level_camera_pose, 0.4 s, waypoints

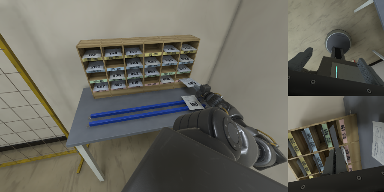R 381 495 721, -22 13 97, 3 99 -13, 4. L -274 111 -47, 0 100 0, 55 0 83, 110. Base. Head -57 39. Camera 1400, 0 63 78, 100 0 0
R595624430478513597503599487004 L431528238500600500555500583110 B500500500 E500500

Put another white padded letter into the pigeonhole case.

R589627458479513597503599488000
